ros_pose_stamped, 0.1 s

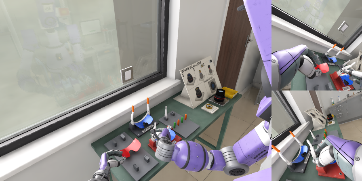R 507 -135 101, 82 -14 -56, -21 -98 -6, 0, tips 15 39 124, 24 54 125, 6 54 125, -10 43 56. L 536 82 116, -17 -89 -42, -98 19 0, 16, tips 15 -31 124, 23 -62 125, 6 -62 125, -10 -40 66. Base. Camera 137 398 759, 57 -64 -51, -77 -64 -6
right_pose: {position: {x: 0.5068, y: -0.1355, z: 0.1007}, orientation: {x: 0.876, y: -0.108, z: 0.469, w: 0.024}}
right_gripper: {position: 0.0004}
right_thumb: {thumb_x: 0.0150, thumb_y: 0.0385, thumb_z: 0.1243}
right_index: {index_x: 0.0240, index_y: 0.0536, index_z: 0.1255}
right_middle: {middle_x: 0.0058, middle_y: 0.0542, middle_z: 0.1248}
right_ring: {ring_x: -0.0099, ring_y: 0.0433, ring_z: 0.0556}
left_pose: {position: {x: 0.5361, y: 0.0824, z: 0.1160}, orientation: {x: 0.536, y: -0.651, z: 0.341, w: 0.414}}
left_gripper: {position: 0.0158}
left_thumb: {thumb_x: 0.0147, thumb_y: -0.0313, thumb_z: 0.1242}
left_index: {index_x: 0.0232, index_y: -0.0623, index_z: 0.1250}
left_middle: {middle_x: 0.0061, middle_y: -0.0619, middle_z: 0.1248}
left_ring: {ring_x: -0.0098, ring_y: -0.0398, ring_z: 0.0663}
base: {forward: 0.0000, left: 0.0000, turn_left: 0.000}

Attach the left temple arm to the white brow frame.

right_pose: {position: {x: 0.5067, y: -0.1355, z: 0.0885}, orientation: {x: 0.876, y: -0.108, z: 0.469, w: 0.024}}
right_gripper: {position: 0.0000}
right_thumb: {thumb_x: 0.0200, thumb_y: 0.0700, thumb_z: 0.1083}
right_index: {index_x: 0.0198, index_y: 0.0371, index_z: 0.1175}
right_middle: {middle_x: 0.0049, middle_y: 0.0402, middle_z: 0.1168}
left_pose: {position: {x: 0.5360, y: 0.0823, z: 0.1161}, orientation: {x: 0.537, y: -0.652, z: 0.341, w: 0.414}}
left_gripper: {position: 0.0160}
left_thumb: {thumb_x: 0.0147, thumb_y: -0.0314, thumb_z: 0.1242}
left_middle: {middle_x: 0.0060, middle_y: -0.0615, middle_z: 0.1248}
left_ring: {ring_x: -0.0098, ring_y: -0.0398, ring_z: 0.0659}
base: {forward: 0.0000, left: 0.0001, turn_left: 0.000}
